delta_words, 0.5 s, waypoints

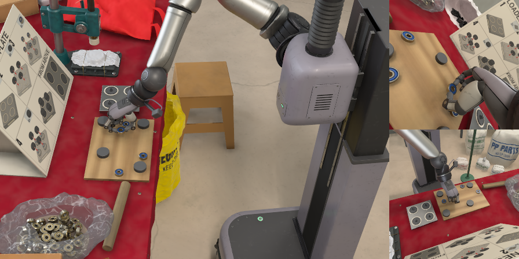R -154 1297 1321, 0 100 0, -98 0 -18, 10, tips 15 23 91, 15 54 92, 5 37 54, -9 34 48. Base. Camera 1322, 3 70 72, 100 -4 0

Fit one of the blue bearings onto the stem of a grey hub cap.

R left 21 up 37 away 91 cw 11 close 10t501506498i501494498m500501500r500501499 B500500500
